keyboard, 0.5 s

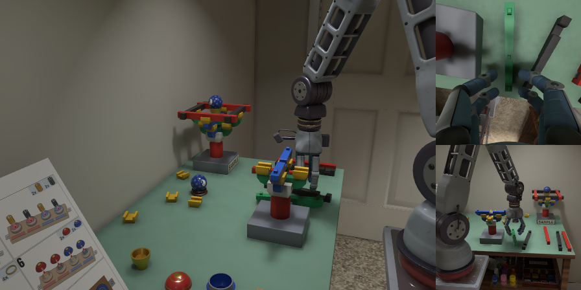R 232 405 885, 0 100 0, 16 0 99, 35, tips 19 -25 147, 18 25 147, -18 26 147, -18 -26 147. Base. Camera 1263, -1 32 95, 100 2 0

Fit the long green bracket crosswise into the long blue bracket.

> f4 e1 x1
